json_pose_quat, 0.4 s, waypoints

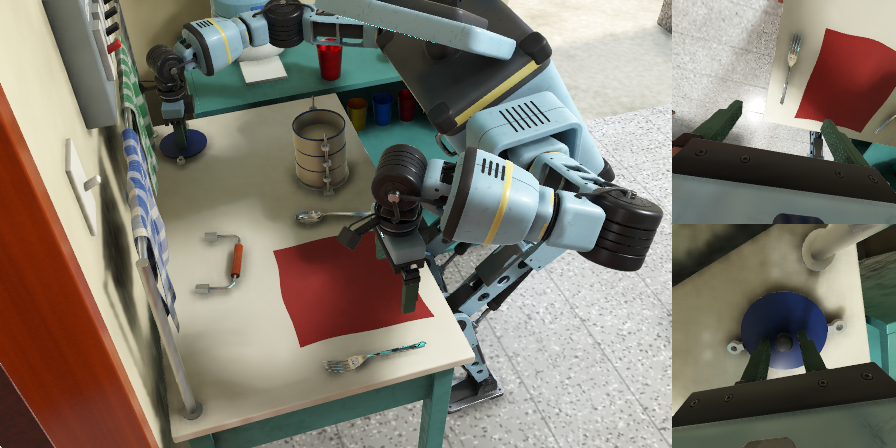R 677 -333 156, 0 1 -100, -19 -98 -1, 38. L 395 431 344, 0 0 -100, 0 -100 0, 110. Base. Camera 662 1095 1145, -18 -70 -69, -96 28 -3
{"right": {"position": [0.677, -0.333, 0.156], "rotation": [0.004, -0.995, 0.098, -0.001], "gripper": 0.038}, "left": {"position": [0.395, 0.431, 0.344], "rotation": [0.001, 1.000, 0.000, 0.000], "gripper": 0.110}, "base": [0.000, 0.000, 0.000]}

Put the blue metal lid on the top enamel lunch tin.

{"right": {"gripper": 0.001}}
